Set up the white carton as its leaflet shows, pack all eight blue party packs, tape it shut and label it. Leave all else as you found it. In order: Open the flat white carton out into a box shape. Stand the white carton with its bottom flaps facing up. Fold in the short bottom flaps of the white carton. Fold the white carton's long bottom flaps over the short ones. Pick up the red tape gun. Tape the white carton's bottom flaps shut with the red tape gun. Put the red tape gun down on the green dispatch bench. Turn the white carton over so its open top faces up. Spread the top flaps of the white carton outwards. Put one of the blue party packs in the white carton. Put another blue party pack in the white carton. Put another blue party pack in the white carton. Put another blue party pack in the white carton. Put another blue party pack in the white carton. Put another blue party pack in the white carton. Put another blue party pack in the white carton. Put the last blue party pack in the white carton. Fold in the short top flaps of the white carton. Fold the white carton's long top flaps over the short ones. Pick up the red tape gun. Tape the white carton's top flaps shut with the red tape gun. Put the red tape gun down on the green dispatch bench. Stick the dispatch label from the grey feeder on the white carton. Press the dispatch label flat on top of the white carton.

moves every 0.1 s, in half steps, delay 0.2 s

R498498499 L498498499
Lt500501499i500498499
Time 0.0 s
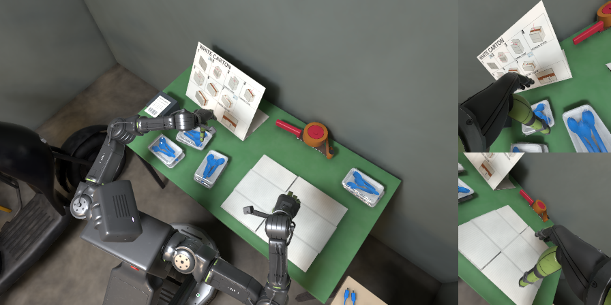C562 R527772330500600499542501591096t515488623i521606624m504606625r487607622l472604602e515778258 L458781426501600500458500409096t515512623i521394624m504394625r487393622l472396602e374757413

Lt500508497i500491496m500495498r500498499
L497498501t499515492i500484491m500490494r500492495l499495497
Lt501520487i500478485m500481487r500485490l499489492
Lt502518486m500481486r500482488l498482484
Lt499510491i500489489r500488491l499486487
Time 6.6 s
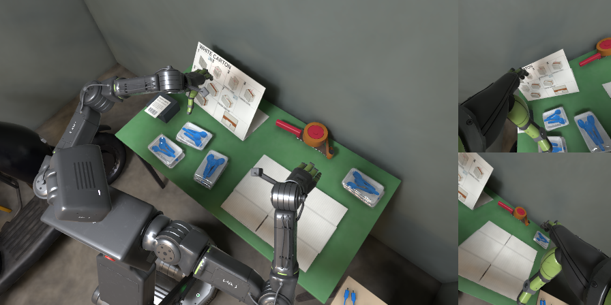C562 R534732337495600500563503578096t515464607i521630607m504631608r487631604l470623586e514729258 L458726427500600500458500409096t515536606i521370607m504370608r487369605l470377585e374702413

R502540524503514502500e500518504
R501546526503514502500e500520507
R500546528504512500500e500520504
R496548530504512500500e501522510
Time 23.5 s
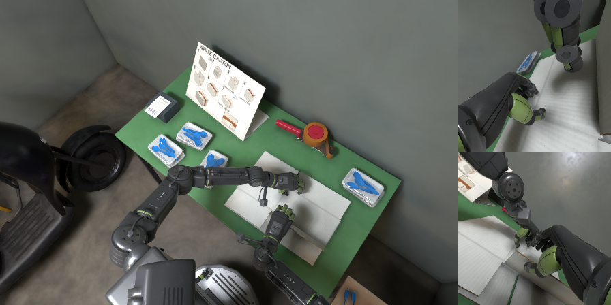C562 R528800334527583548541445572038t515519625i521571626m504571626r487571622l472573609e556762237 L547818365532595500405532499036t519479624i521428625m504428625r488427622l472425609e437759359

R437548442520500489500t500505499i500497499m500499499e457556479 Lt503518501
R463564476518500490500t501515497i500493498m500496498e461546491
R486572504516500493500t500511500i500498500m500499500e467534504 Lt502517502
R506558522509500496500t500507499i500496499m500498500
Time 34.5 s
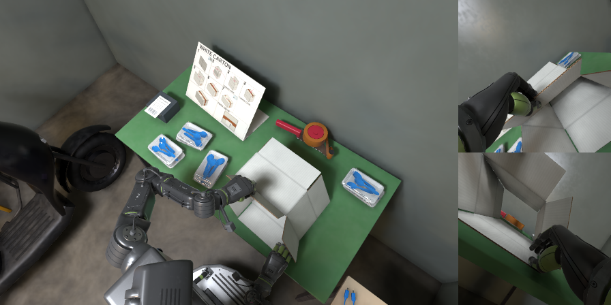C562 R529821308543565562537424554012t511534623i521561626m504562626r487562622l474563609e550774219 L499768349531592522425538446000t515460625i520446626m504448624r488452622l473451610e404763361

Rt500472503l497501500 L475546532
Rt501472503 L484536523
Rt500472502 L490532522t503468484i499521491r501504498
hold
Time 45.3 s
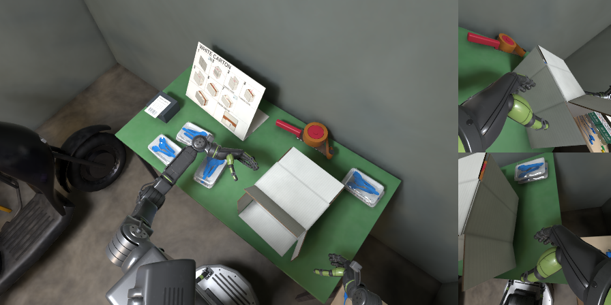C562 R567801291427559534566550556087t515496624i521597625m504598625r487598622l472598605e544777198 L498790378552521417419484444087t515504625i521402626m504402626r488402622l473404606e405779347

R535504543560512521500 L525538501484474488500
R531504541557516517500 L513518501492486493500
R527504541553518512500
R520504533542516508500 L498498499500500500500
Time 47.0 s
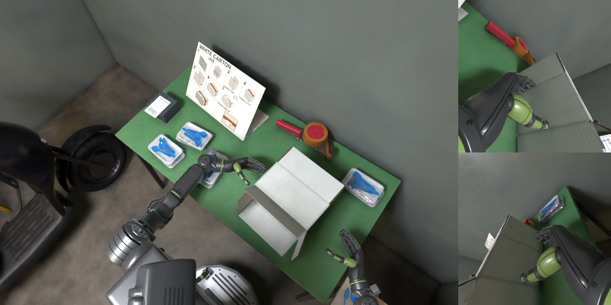C562 R579801308429500570569517570087t515496624i521597625m504598625r487598622l472598605e531789220 L507800380571500430431483430087t515504625i521402626m504402626r488402622l473404606e412789335

R483498513 L514498492500502500500
R467498529 L528498484
R456498539502502501500 L528496479500502500500
R455496541 L521496480
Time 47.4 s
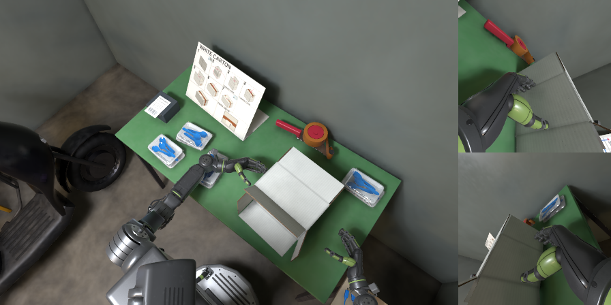C562 R577800310429500570569517570087t515496624i521597625m504598625r487598622l472598605e531790220 L509800379571500429430482430087t515504625i521402626m504402626r488402622l473404606e412789335

R452496542500502500500 L518498481
R455496541 L515498483
R464498534 L508498491
R473498526
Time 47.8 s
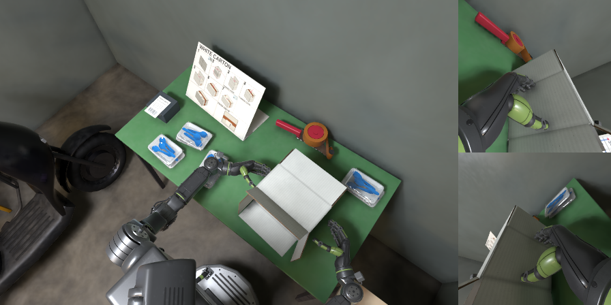C562 R568800320430500571570517569087t515496624i521597625m504598625r487598622l472598605e525793223 L514800375570500429430482431087t515504625i521402626m504402626r488402622l473404606e415789334

R476498521 L500498496m499501500
R476498518500500500500t500502500
R480488514t500503500 L504488489
R482474510 L508474486m499501501
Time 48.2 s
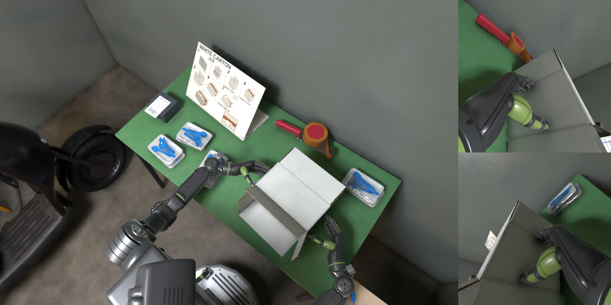C562 R563800324430501572571517568089t515494624i521597625m504598625r487598622l472598605e521794225 L513800376571500430431482430088t515505624i521402626m504402625r488402622l473404606e415790333

R486452508498498503500t500504501m500499501e516494484 L512454484496504502500t501498500
R488436505495498509500e529490475 L514438480493504505500t502497500m500500501
R493426500488498516500 L519426476486502513500
R496424495482498522500 L524424475479504520500
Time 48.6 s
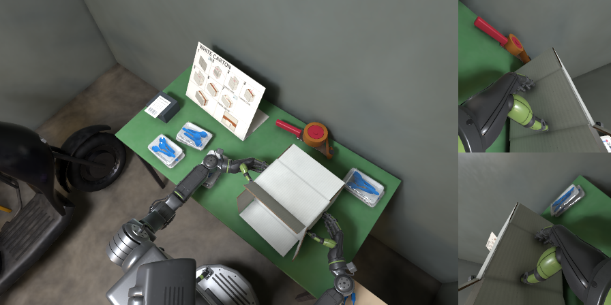C562 R563794325431501572571520568088t515495624i521597625m504599624r487598622l472598605e522794223 L513794376571500429431480431088t514506624i521402626m503403625r488402622l473404606e413789335

R501430494476498530500t501504501m500498502 L530428473472504528500t502496501
R504442493469498537500 L533438471466504534500m500500502
R508458491464498542500m501496502 L537458468461504540500t503495502
R510476487460498544500 L539476465457504542500
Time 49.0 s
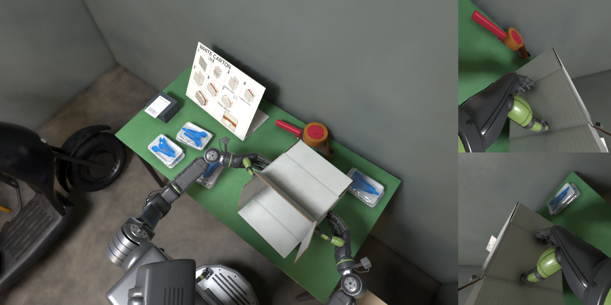C562 R566779322432501573566542562088t515496624i521597625m504600625r487598622l472598605e532789216 L517779374570501429436458436089t514506624i521402626m504402625r488402622l473404606e410784342

R513488486458498547500 L542488464455504545500
R513496486456498551500m501494501 L542494464454504547500t502495501
R513500486456500551500m501493501 L542500464453504549500t502497501
R513504486459500550500m500493502 L542506464454504547500t500494501i500502500m500502500
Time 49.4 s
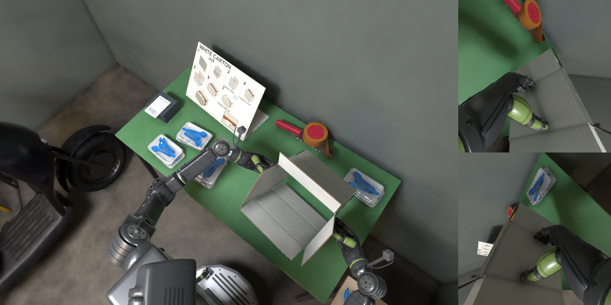C562 R572775318433501574548577542087t515497625i521597625m504601625r487598622l472598605e544780215 L523775370569500428454423456087t515505625i521402626m504402625r488402622l473403606e415776351

R514512487460500548500t500501500m500492502 L540512463457504546500t500490502i500505501m500503500
R513518489464500546500 L537518464460504544500t500487502i500506501m500504500
R510522492468500544500 L535522467463502539500
R506524494471500538500t499502500m500491501 L531524472468502535500t501488501
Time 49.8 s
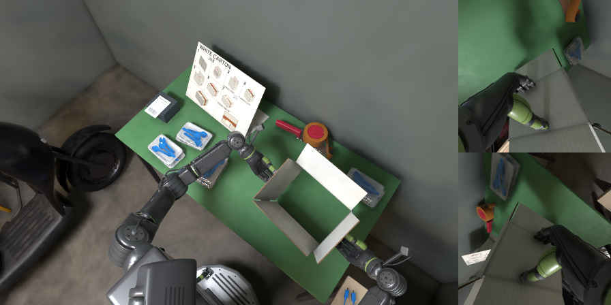C562 R578778313434502575517598513087t516496625i521597625m504600625r487598622l472598605e552772219 L530778366568500426485402486086t515504625i521405626m504401625r488402622l473403606e428768356

R502522497477500531500 L525524473474502529500
R498518499484498523500m500491501 L521522475481502521500
R494512506491498516500m500491501 L515518479487502514500
R492506507498500508500 L509510484t500493501i500499500
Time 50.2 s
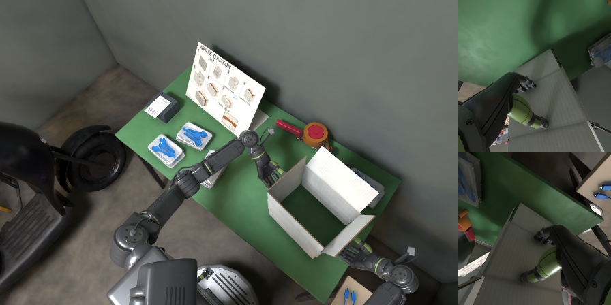C562 R582785310434502575493599491088t515496624i521597625m504599625r487598622l472598605e556766225 L535784363567500426508401507082t515501625i521408627m504401625r488402622l473403606e441762355

R495498493m500490501 L491504495498502503500t500495501m500503501
R503492474t499497500i500505500m500496502r500506500l500504498 L476498505500502500500t500497500i500498499l500498499
R509486461508496498500t500485496i500517494m500515497r500516495l500513492 L464494514502502497500t500506499i500492498m500495499r500494498l499493497
R510480459514490492500t500482493m500522494l500512493 L465490517505506491500t500520494i500482493m500484495r500486496l500489494
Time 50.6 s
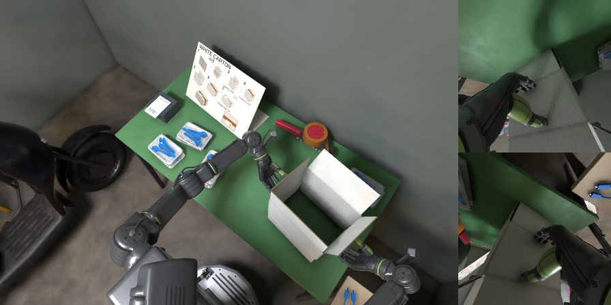C562 R583786308434501575488599488083t515497624i521597625m504592626r487598622l472598605e557764227 L535786362566500425513402512077t515497626i521407627m504404625r488402622l473403606e444760355

R503466467523482484500m500519494r500512495 L477490512510514478500t499525491i500478491m500478492r500480493l499482488
R496452472534474474500m500509496l500504497 L486492508516522465500t498521491i500481492m500482493r500484493
R493442473541470469500 L488492505519526456500t497512494
R490436473544468468500 L489488503521528452500t501505497l500497497
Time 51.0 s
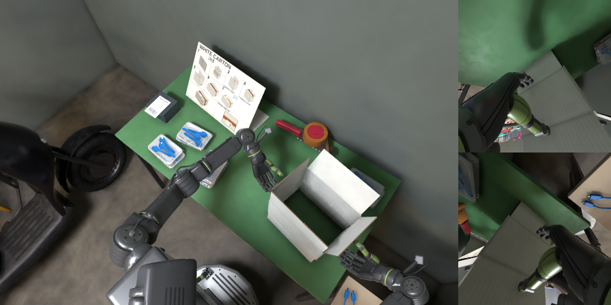C562 R584781300427497568497600501096t515480618i521614619m504613621r487615617l472610598e558764222 L529785365560497420502400505096t514517620i521388619m504387620r488386617l472389598e440761356

R488434472543468465500e510482478 L489488503524530451500i500499499
R488434472545468463500e512478475 L491486504525530450500l500499499
R489432471545468463500e511480481 L490484501527526451500
R488432472545468463500e510480483 L488484500527524451500
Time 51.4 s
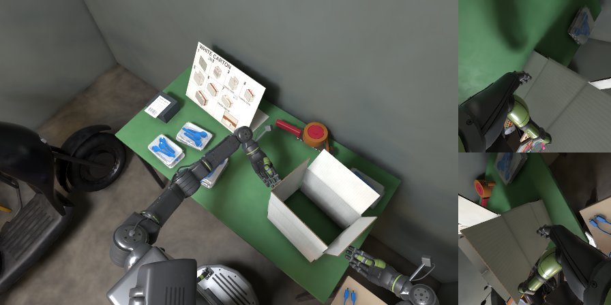C562 R582768293412499548518592535096t515479618i521614619m504615620r487616616l472612596e559762217 L526783366540493409467406492096t515525615i521381616m504381617r488380613l472386595e441761356

R486432473545470463500e511476481 L487484502529524450500
R487434474543470462500 L488482500529524450500
R489438480544472461500 L488482500528524452500
R487444486544472461500e511480497 L488484500528522452500
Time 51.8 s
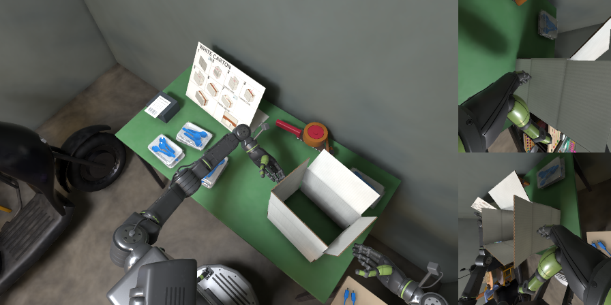C562 R580755287405511528528568568096t515479617i521614619m504615620r487616616l472612596e561758212 L524780366521502402433427484096t515525615i521381616m504381617r488380613l472385594e442760356

R490450494544472461500e510478499 L487482499531520451500
R491456499544472461500 L485482498534520450500
R492462509544474461500 L487480499534518450500
R495470516545474459500 L487480499533518452500e488502505
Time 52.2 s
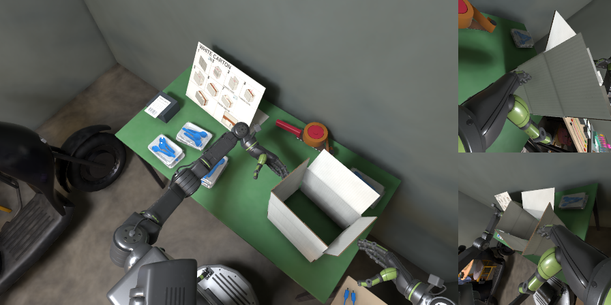C562 R579744284407532516527533590096t515479617i521614619m504615620r487616616l472612596e563753211 L522778366509519402410460484096t515525615i521381616m504381617r488380613l472385594e441760356

R498478524543476458500 L485482498533518452500e486502504
R498484531543476458500 L483482497533516452500
R499490537543476458500 L483482497535514451500
R501498542544478456500 L483482497537514452500
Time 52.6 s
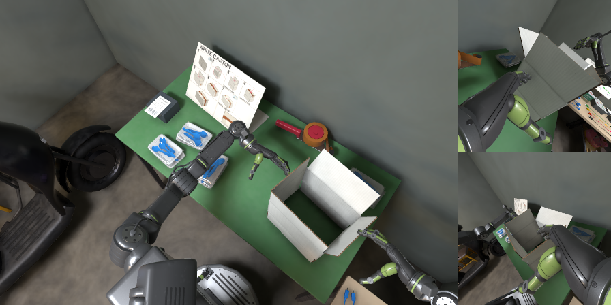C562 R579740288417555513513495599096t515479617i521614619m504615620r487616616l472612596e564752217 L519775366507541409400498491096t515525615i521381616m504381617r488380613l472385594e438761357

R503504550544480456500 L483482497536514454500
R503510558542478455500 L483480497536512454500
R504514560542480455500 L481482496539512453500
R504516560543480454500 L481484496541512454500
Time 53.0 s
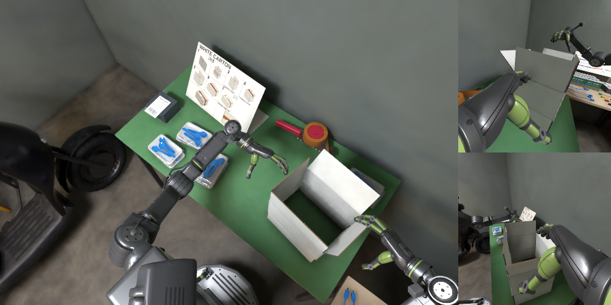C562 R581741298435572522490463592096t515479617i521614619m504615620r487616616l472612596e564751226 L516772367517560422406533506096t515525615i521381616m504381617r488380613l472385594e434765356

R504516556541482457500 L482484494540510456500
R506514550538484459500 L482484494540508456500
R504510537530488469500 L482486494539506458500
R501506526522492478500 L484488495536506463500
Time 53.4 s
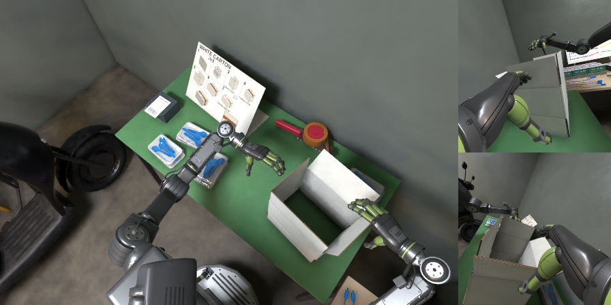C562 R583746313457581540459443571096t515479617i521614619m504615620r487616616l472612596e562750237 L513769367537574443425560529096t515525615i521381616m504381617r488380613l472385594e428770354

R499502513512496488500 L489490496526506471500
L490492497518504481500
L495494497509502489500
hold
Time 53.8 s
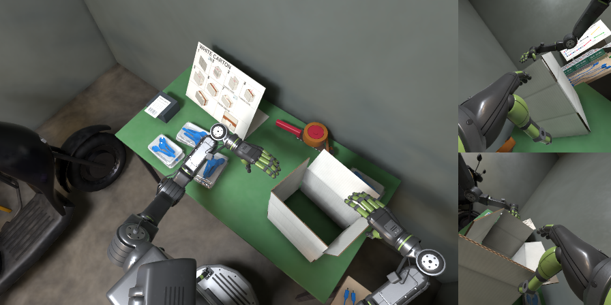C562 R584747317464580547451441564096t515479617i521614619m504615620r487616616l472612596e561750240 L511767367551575457440567544096t515525615i521381616m504381617r488380613l472385594e425773352

hold
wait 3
L497498498
R498498499
hold
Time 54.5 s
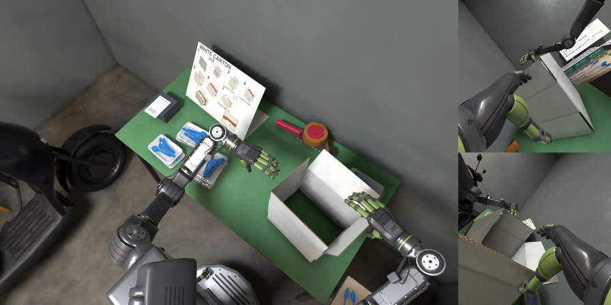C562 R584747317464580547451441564096t515479617i521614619m504615620r487616616l472612596e561750240 L511767367553574458442567546096t515525615i521381616m504381617r488380613l472385594e424774352

hold
R497498498
R492498502 L500498496
R468492527494502494500 L509498484502502501500
R442490552489502491500 L520498470
R439494557487500490500 L527494462504502505500
R451502548487500490500t502500500 L528492461508500510500
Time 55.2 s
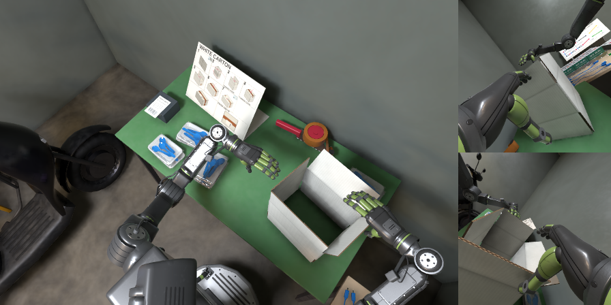C562 R582746319465582546450443565096t515479617i521614619m504615620r487616616l472612596e561751241 L512767365552574458442567546096t515525615i521381616m504381617r488380613l472385594e425774351

R461508540487500490500t503500501 L527492462510500511500
R465514535489500491500 L525496466509500512500
R469520533489500491500t503500501 L523502469509500512500m501499500
R472528532487500490500t500502501 L522510471511500513500
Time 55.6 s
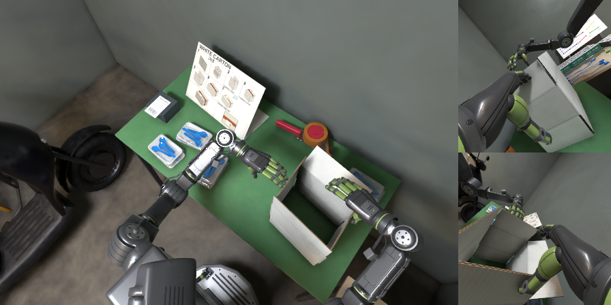C562 R572747330472589537446454571096t516478617i521614619m504615620r487616616l472612596e559751247 L518766358548579462439561550096t515525615i521381616m503381617r488380613l472385594e428774351

R473534531487500490500t499504501 L521518473511502513500
R474540529487502490500 L519520476511502513500
R476548525485502489500t498505501 L515524479511502513500m502499501
R477554524482500487500e493498517 L513528482513502514500
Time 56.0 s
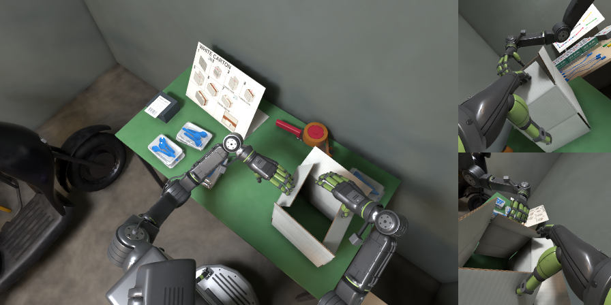C562 R566752336480594527443466575096t517476617i521614619m504615620r487616616l472612596e557749252 L522768353541585467434553553096t515525615i521381616m503380616r488380613l472385594e431773351

R482558519480500486500 L509532484513500514500e506492506
R486562515480500486500 L506532490511500513500
R490566508480500486500 L503534495509500512500
R494564503482500487500t503501501 L501534498509500512500
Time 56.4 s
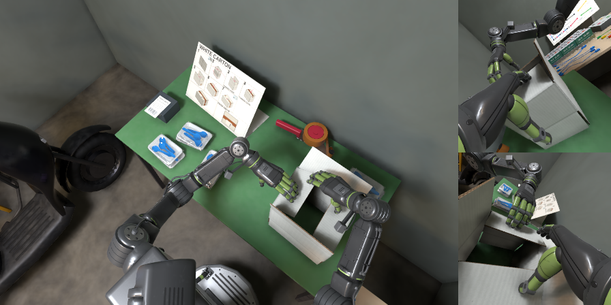C562 R562763341492599511440486579096t513480618i521614619m504615620r487616616l472612596e555747257 L525774349533591474429542557096t515525615i521381616m506379617r488380613l472385594e433772351

R498544499490500494500t505501501i500501500 L500524500m498503501
R500518496t505499501i500504498m500503498r500503498l500503497 L499508502t500498501i499507504m498509505r500505504l500506505
R503510490t507497500m500504498 L492482509502498504500t500488507i499512508m498515508r500511507l500511508
R506510485502502501500t504495499i500505496m500507496r500505496l499504496 L483458520505500507500i499500500m498502500r500511507l500511508
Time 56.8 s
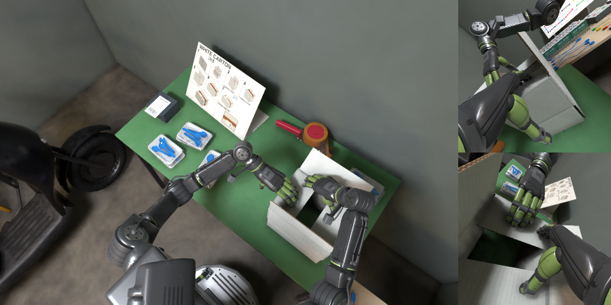C562 R562772342501600500439501579096t512479618i521615619m504615620r487616616l472612596e553748259 L525779349528593478428536559096t515525615i522380615m506378617r488380613l472385594e433772351

R510510483t504493497m500506496l499505495 L473430531507500508500r500512505l500512507
R513512482t502493496m499505497 L470406536507500508500i500494495r500512502l500509505
R514512480t501490492i500504496m499506494r500504497l499505496 L474388536507500508500t500488502r500511501
R514512480t500491492i500504497m499507495r500504497 L480380530508502510500t500489502r500513500
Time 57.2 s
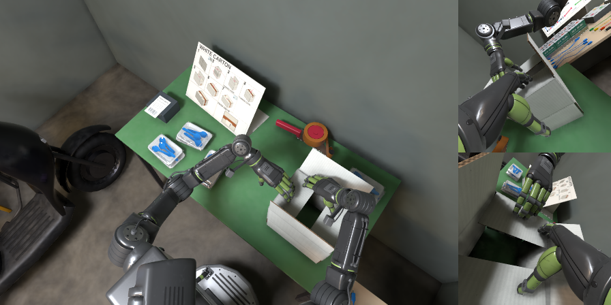C562 R562773341501600500439500579096t516477618i521620616m504621616r487621613l473614595e554749258 L522771353524595480426531560096t515514622i521384618m504384619r488392621l472397603e433767355

R514512480497500501500t498491490i500506495m500508493r500506495l498507493 L481380517510502511500t500493502r500512500l500505502
R514512480t499492489i500508493m500509492r500507494l498507492 L478388494509502512500t500500501r500510500l501507503
R512512479t499492489i500507493m500507493 L466424450509500512500t500501500l501507503e498450520
R511512481t500494492l499503496 L460464405508500510500t500499500r500503500l500505502e480482514
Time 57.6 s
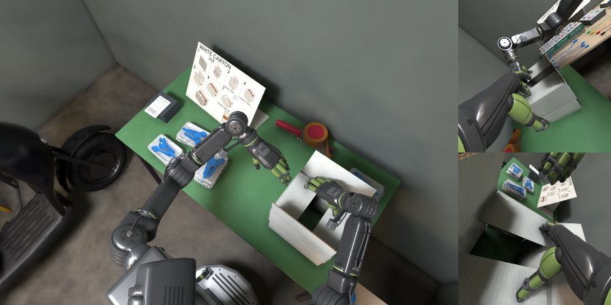C562 R565774338501600500439500580096t516468611i521625611m504628610r487625609l471619590e555749256 L517747359517597486425522562096t515504624i521381616m504381617r488408621l472404606e438751363

R508510486m500499502 L467496381508502510500t500492500l500503501
R505508491t502493492m500496504 L484514377507502511500t500489500
Rt503493493i501501500m500496505 L511532382507502511500t500490500
Rt504493492m500495504 L535542388507502508500t500499500i500503502m500502501r500473497l499479489
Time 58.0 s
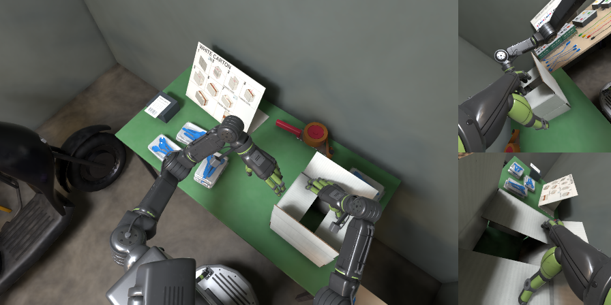C562 R566774336501600500440501580096t513466607i520631605m504635603r487631605l470623586e556750254 L509737343510599493424512564096t515503625i521381616m504381617r488414621l472411609e436745365

Rt504494493i500499501m500494504 L544546396507502508500t500489500i500511506m500508504r500477499l499481491
Rt504495494i500498502m500494504 L542542409507502508500t500498500i500510507m500510507r500504500l500504501
Rt504495495m500494505 L531530430504500505500i500511507m500510507r500514501l501506503
Rm500494504 L521520452503500502500i500511505m500510505r500511500l501507504e525498485
